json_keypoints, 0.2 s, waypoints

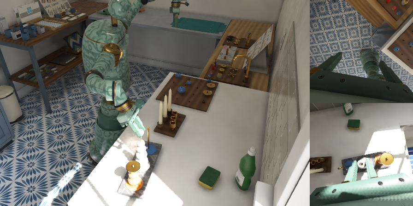R 263 -821 235, 47 -14 -87, -28 -96 1, 25. L 482 307 314, 1 0 -100, 0 -100 0, 110. Base. Camera 312 -1606 945, 1 81 -59, 100 -1 1
{"right": {"points": [206.0, -803.7, 339.4, 268.8, -799.6, 234.8, 256.5, -842.4, 235.2]}, "left": {"points": [480.7, 307.2, 434.0, 482.2, 242.2, 314.0, 481.9, 372.2, 314.0]}, "base": [0.0, 0.0, 0.000]}

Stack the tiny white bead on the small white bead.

{"right": {"points": [206.3, -803.8, 333.9, 268.8, -801.3, 229.4, 257.2, -841.2, 229.8]}, "left": {"points": [480.7, 307.3, 434.1, 482.2, 242.2, 314.1, 481.8, 372.2, 314.1]}, "base": [0.2, 0.1, 0.000]}
